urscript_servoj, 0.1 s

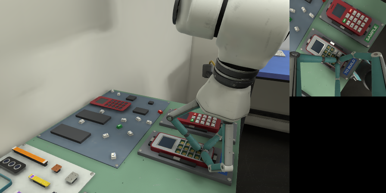R joints 90 -1 -97 118 -107 97 92, 294 106 805, 21 -8 -97, -87 -46 -15, 12, tips 0 -11 167, 12 6 168, -11 6 168. Torso joints 277. Base. Camera 116 402 1105, 70 -57 -43, -63 -78 -1
servoj([1.5748, -0.0161, -1.6880, 2.0547, -1.8603, 1.6859, 1.6032])
rq_move(238)
set_thumb([0.000, -0.011, 0.167])
set_index([0.012, 0.006, 0.168])
set_middle([-0.011, 0.006, 0.168])
set_torso([0.277])
set_base([0.000, 0.000, 0.0000])

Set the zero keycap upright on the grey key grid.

servoj([1.5696, 0.0005, -1.6835, 2.0651, -1.8669, 1.6710, 1.5990])
rq_move(241)
set_index([0.010, 0.006, 0.167])
set_middle([-0.009, 0.006, 0.167])
